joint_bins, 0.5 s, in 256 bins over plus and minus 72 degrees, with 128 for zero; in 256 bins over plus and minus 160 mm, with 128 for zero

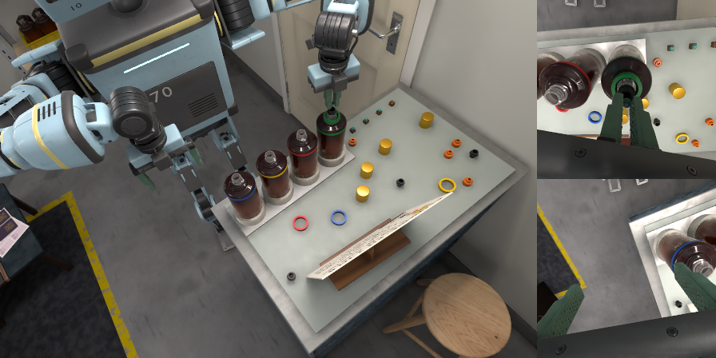R joints 124 29 -97 115 -69 86 -96, 355 -86 288, 0 0 -100, 0 100 0, 110. L joints 123 73 -100 123 101 -95 40, 354 347 259, 0 0 -100, 17 99 0, 10. Torso joints 506. Base. Camera 863 -2 910, -51 13 -85, 45 88 -14

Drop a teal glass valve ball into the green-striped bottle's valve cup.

128 128 128 128 128 128 128 255 126 128 127 129 126 130 128 20 128 128 128 128
